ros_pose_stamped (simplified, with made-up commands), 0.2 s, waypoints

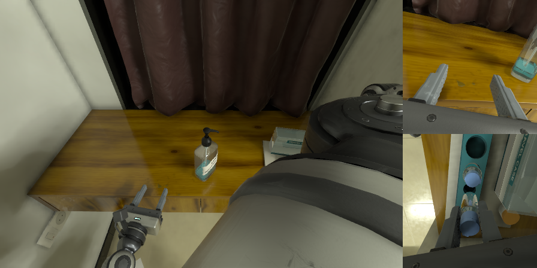R 7 -627 898, 0 0 -100, 80 -60 0, 24. L 383 -150 812, 52 -84 -17, -85 -53 0, 62. Base. Head -48 45. Camera 94 -61 1338, 47 -52 -71, -74 -67 0
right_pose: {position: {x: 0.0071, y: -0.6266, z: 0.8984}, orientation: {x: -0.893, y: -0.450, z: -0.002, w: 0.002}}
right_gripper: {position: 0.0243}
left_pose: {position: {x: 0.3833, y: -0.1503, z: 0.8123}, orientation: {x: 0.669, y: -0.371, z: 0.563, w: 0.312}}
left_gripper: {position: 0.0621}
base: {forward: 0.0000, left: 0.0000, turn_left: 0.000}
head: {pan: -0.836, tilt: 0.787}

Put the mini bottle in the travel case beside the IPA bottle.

right_pose: {position: {x: 0.0071, y: -0.6266, z: 0.8674}, orientation: {x: -0.892, y: -0.452, z: 0.000, w: 0.000}}
right_gripper: {position: 0.0182}
left_pose: {position: {x: 0.3832, y: -0.1503, z: 0.8121}, orientation: {x: 0.669, y: -0.371, z: 0.563, w: 0.312}}
base: {forward: -0.0003, left: 0.0000, turn_left: 0.000}
